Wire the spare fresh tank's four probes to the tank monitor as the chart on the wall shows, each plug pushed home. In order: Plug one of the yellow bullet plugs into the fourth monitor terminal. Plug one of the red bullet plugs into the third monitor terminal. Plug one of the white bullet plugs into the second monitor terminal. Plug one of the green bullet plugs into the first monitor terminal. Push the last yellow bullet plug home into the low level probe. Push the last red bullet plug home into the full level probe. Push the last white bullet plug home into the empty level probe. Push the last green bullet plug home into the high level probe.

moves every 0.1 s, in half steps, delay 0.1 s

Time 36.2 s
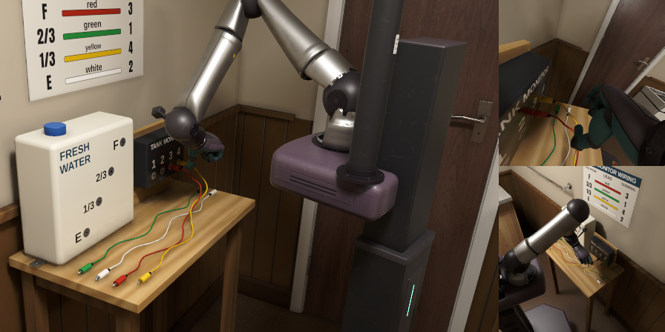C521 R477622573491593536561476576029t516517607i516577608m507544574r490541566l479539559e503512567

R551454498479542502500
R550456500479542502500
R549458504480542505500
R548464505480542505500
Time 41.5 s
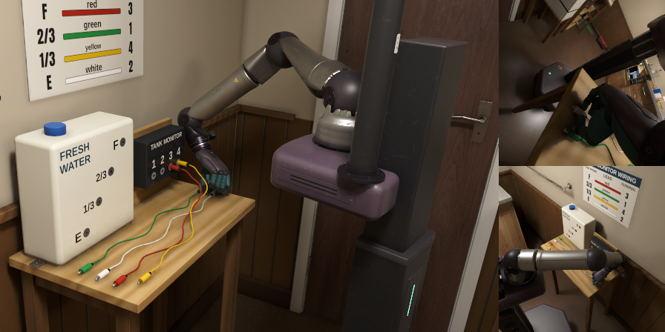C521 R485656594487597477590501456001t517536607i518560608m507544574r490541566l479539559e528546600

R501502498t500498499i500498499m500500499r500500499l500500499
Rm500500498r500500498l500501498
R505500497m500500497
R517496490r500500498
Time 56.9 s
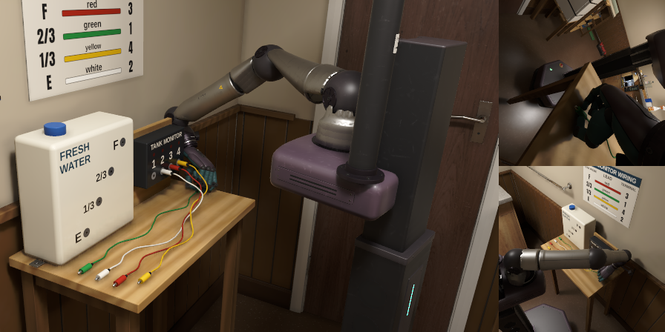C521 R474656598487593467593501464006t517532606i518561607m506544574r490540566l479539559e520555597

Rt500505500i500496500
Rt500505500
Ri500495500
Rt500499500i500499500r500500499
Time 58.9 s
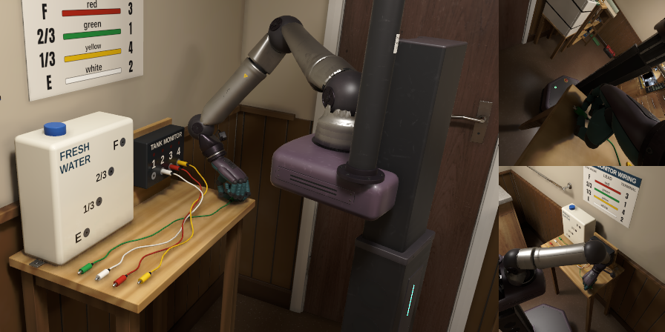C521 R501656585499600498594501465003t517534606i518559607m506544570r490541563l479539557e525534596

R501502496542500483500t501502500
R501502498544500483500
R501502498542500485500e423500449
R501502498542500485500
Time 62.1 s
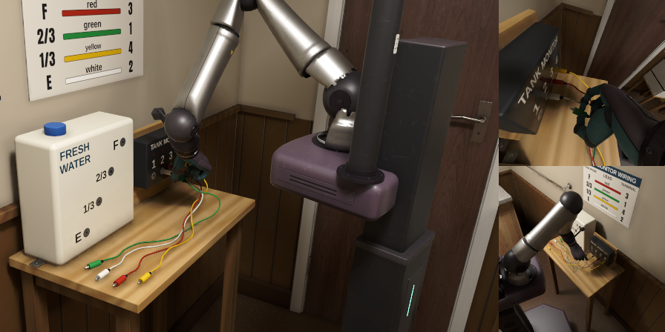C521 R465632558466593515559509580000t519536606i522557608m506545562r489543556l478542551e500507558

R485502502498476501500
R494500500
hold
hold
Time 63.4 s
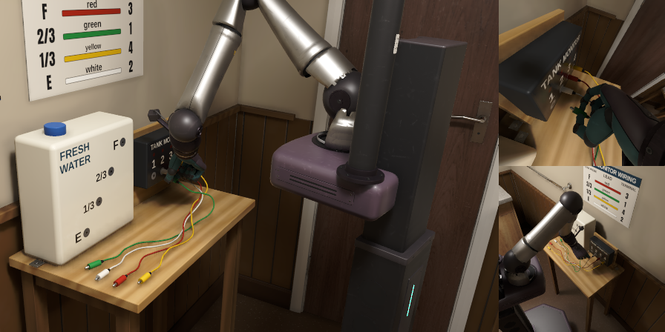C521 R461633558463593508544511589000t520536606i522557608m506545562r489543556l478542551e501507558

hold
R490500506495492495500t503513493i499487491
R478500510491486489500
R469502514486480484500
R468502516486480484500
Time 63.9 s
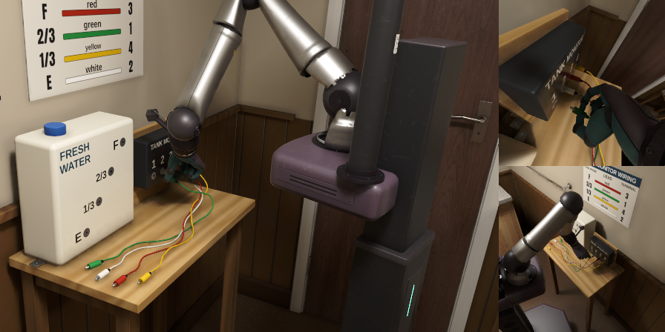C521 R459633559466594503540512591000t521536606i522557608m506545562r489543556l478542551e502507560

R473502513491486487500
R478500512
R481498509
R480498511t503516491i501485488
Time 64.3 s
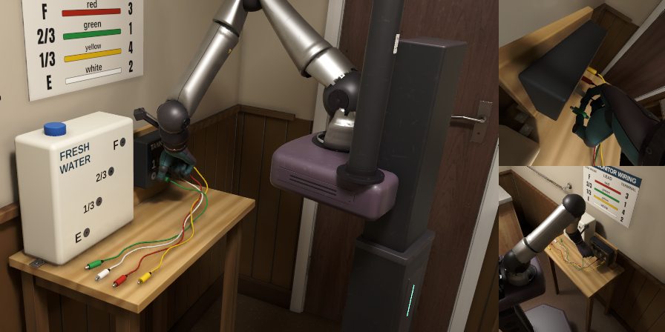C521 R454633560473596496534513593000t521536606i522557608m506545562r489543556l478542551e503508562

R487500509t503516492m500501500
Ri501485489
Rt503519490
Rt503522487i504482487
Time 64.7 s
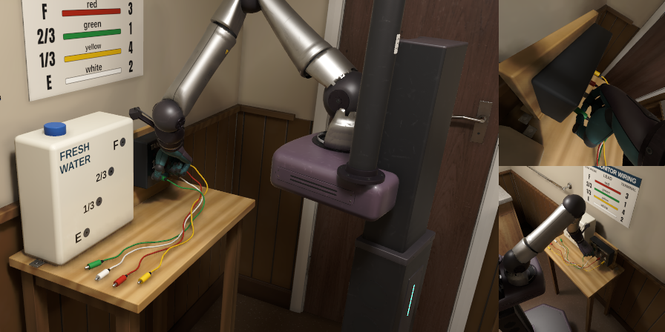C521 R453633561474596496534513593000t521536606i519556607m506545562r489543556l478542551e502509562

Rt503524485i505480485
Rt504527481i506477481
R502498501
R509498496
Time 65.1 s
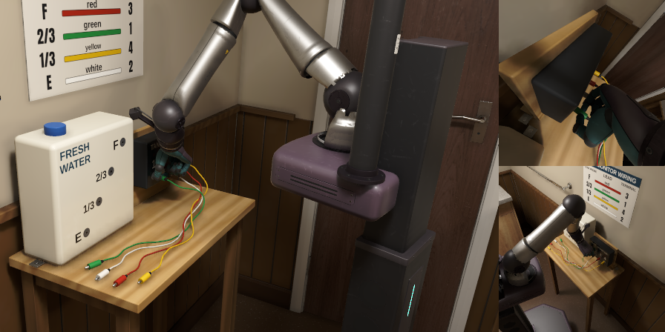C521 R452633561473596496534513593000t521536606i519557607m506546562r489543556l478542551e502509562

R519498493
R530500490
R544498485t501523485i505479484r500501499
R551496481t501519489i504482487m500500498r500501498l500500499
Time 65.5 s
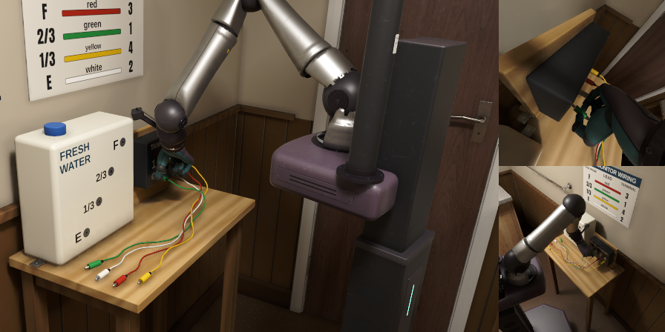C521 R455633560473596496534513593000t522537605i519557607m506546562r489543556l478542551e503507562

R556494479t500515492i503486490
R554492478t500511495i503489493r500501499e515484500
R540494484498500499500m500500501e512490503
Ri500486490r500500501l500500501
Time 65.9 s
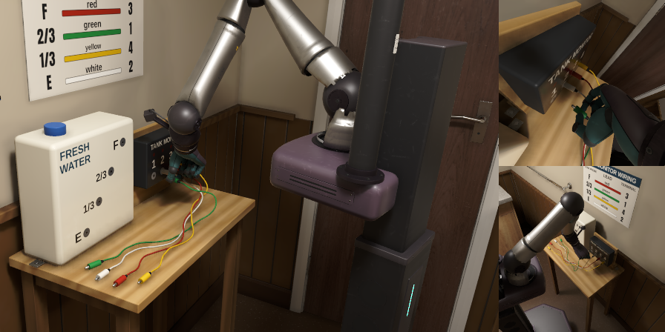C521 R464633556473596496534514593000t521536606i525557608m506546561r490544554l478542550e505505561

R507498498t502513493i494486489
hold
Rt504512493i500486491
Ri501487492
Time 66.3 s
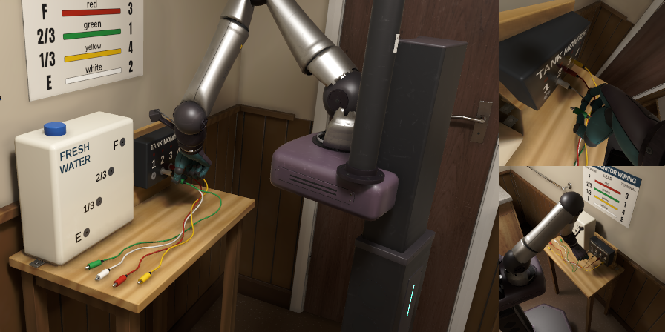C521 R465632556473596495534514593000t520536606i520557607m506546562r490543555l477542551e506504561

hold
Rt500512494i502488493
hold
Ri501487491
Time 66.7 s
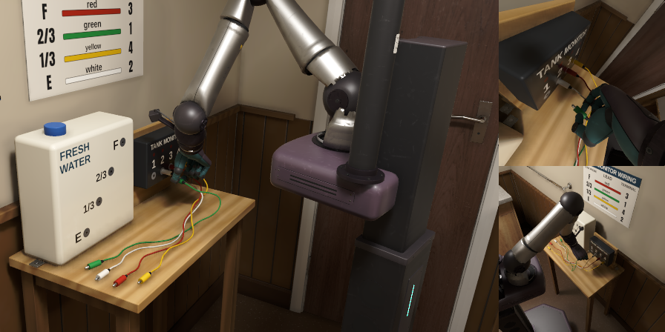C521 R465632555473596495534514593000t522536606i520557608m506546562r490543555l477542551e506504561

Ri496486489
hold
R488500507500494500500t504513494i500487491
R468502516498484499500i502488493
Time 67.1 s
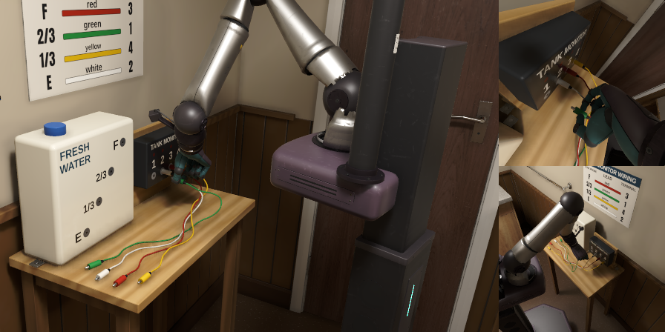C521 R465632555473596495534514593000t521536606i518557607m506546562r490543555l477542551e506504562

R451502526496478499500
R444502528494474498500t500512493i502488492
R452500524494480498500i497485489
R464500517
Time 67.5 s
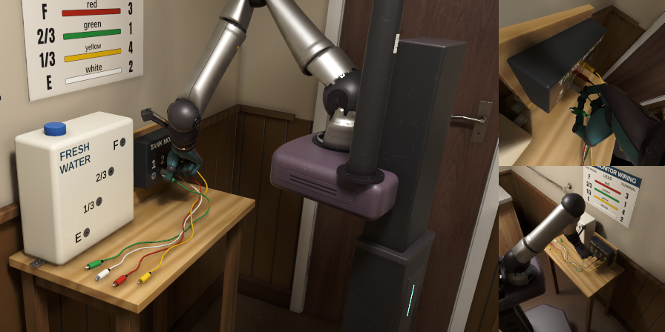C521 R458633559475596491524515596000t521536607i525557608m506546562r490543555l477542551e506506563

R476500512t502512494i500487491
R480500511t502515492i502487490
R487500509t502518490i503484489
Rt502521487i504482486
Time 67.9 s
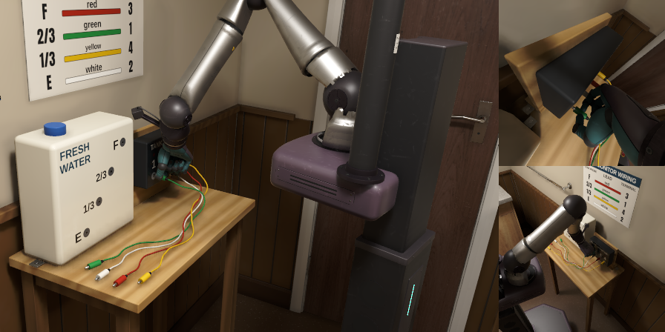C521 R453633561476596488520517597001t521535606i519556607m506546562r490543555l477542551e506507565

R494500507t503524485i505480484
Rt504526483i506478482
Rt504527481i506477480
hold
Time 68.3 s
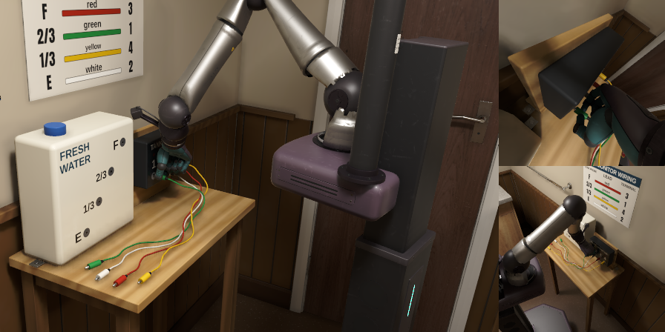C521 R452633561476596488519517597000t520536606i519557607m506546562r490543555l477542551e506507565

Rt504527482
hold
R501500502
R506498500500500500500
R516500496
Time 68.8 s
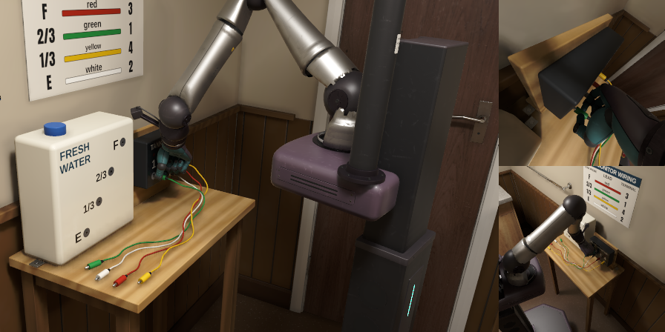C521 R452633561476596488519516597000t520537606i519557607m506546562r490543555l477542551e506507565

R527500493
R539500486
R549498483
R552496479t502525483l501500500
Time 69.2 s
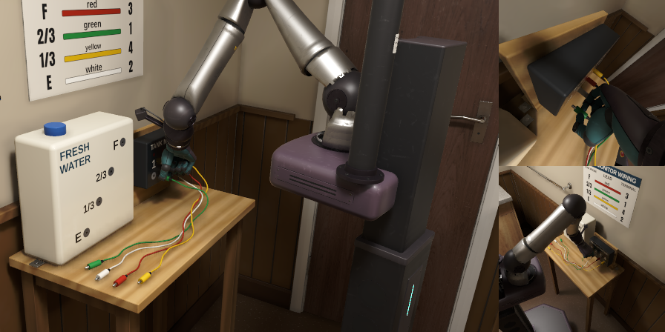C521 R456633560476596489519516597000t521537606i519557607m506546562r490543555l477542551e506506564

R552496477t501521487i505479484
R540496484t500517490i504482487m500500498r500501498l500501499
Rt499513493i503486490
R509498496t500511495i503488492m500500499r500500499l500500499
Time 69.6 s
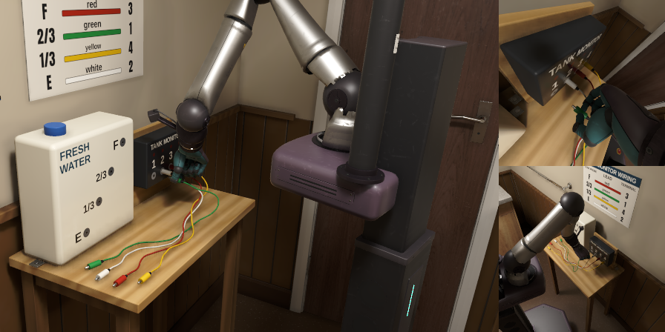C521 R464632556476596489519516597000t521536606i519557607m506546561r490544554l477543550e508503563

Rm500500501r500500501l501499500
hold
hold
hold
R485502510498502499500
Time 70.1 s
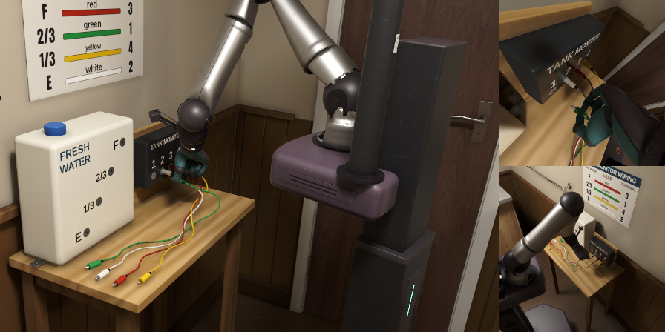C521 R464633556476596488519516597000t521536606i518557608m506546561r490544555l478542550e508503563

R466506517499504498500
R451508526497506497500
R449508525497506497500
R459504521t500512494i503487491m500500501r500499500l500500501
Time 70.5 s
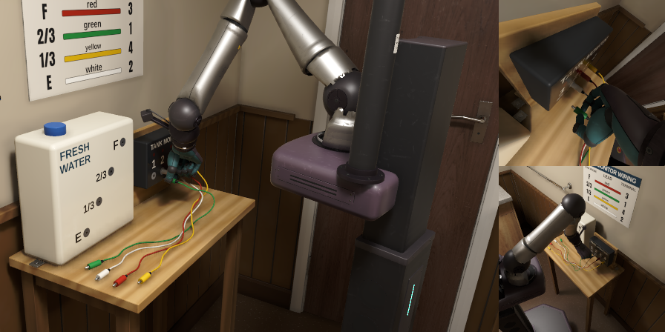C521 R457634559477597488522518596000t521536606i518557608m506546561r490544555l478542550e506506564

R469502514500502500500
R477500514t499514493i503486490
R473500515t500516491i504484488
R473500515t500520486i504482487
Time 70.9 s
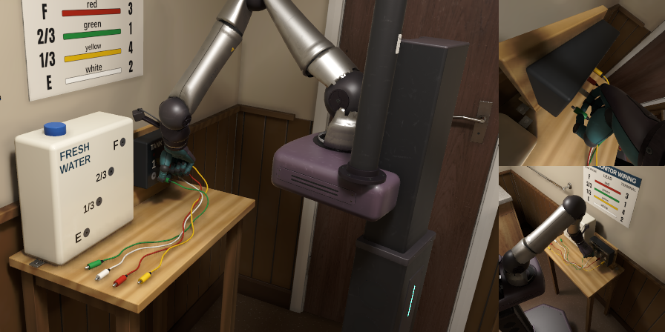C521 R455634560478597489525517595000t520536606i518557608m506546562r490543555l478542551e505508564

Rt501523484i505480485
Rt501525482i505478483
Rt503527480i506476480
hold
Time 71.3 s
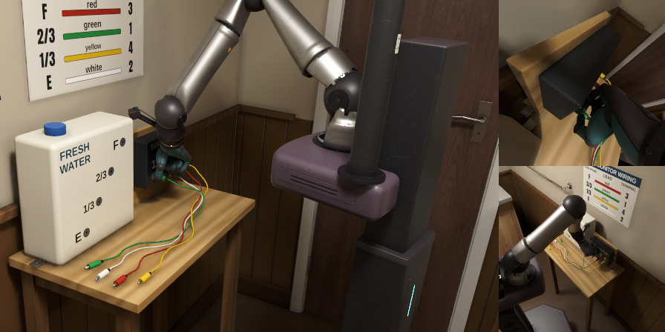C521 R452633561477597489524516596000t519536606i519557608m506546562r490543555l478542551e504508564

R495506509
R501502504498500499500
R508500500
R518502497
R531504494496498501500
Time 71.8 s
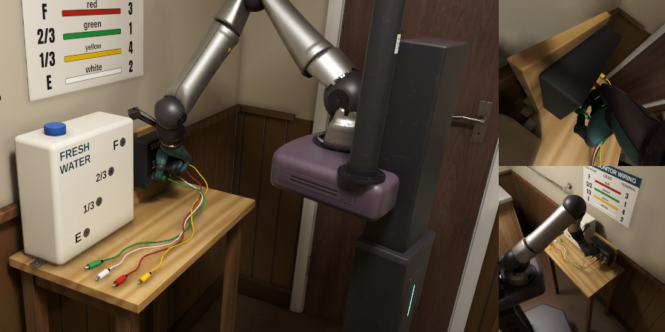C521 R452633561478597490524516596000t519537606i519557608m506546562r490543555l478542551e504508564

R547502488
R559498482
R561492476t503524482i506476481
R558490473t502521486i505479485m500500499r500501499l500500499
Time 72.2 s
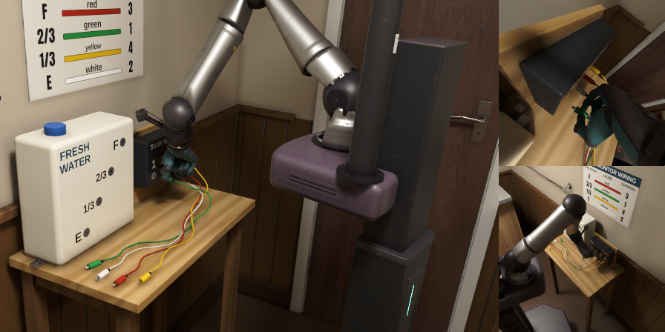C521 R459633559477597488524517596000t519537606i518557608m506546562r490543555l478542551e507505564

R541492480t501517489i504483488m500500498l500501499
Rt500513492i503487491
Rt500512493i503488492l501500500
Rm500500501
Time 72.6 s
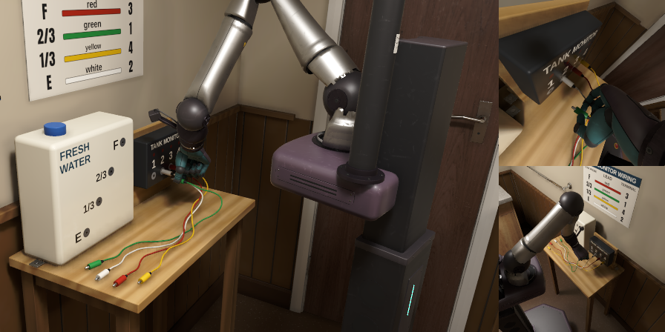C521 R466632555477597488523518596000t519537606i518557608m506546561r490544555l477543550e508503563

hold
hold
hold
Rm500499501r500499501l500499501
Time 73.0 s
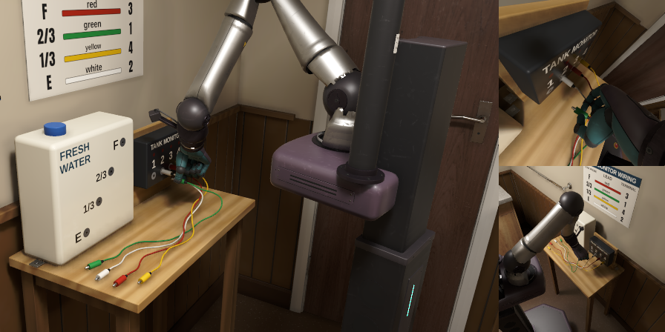C521 R466632555477597488523518596000t519536606i518557608m506545562r490544555l478542550e508503563

hold
R499500502500502500500
R488500507500504500500
R474500511500506500500
R460498516500508500500
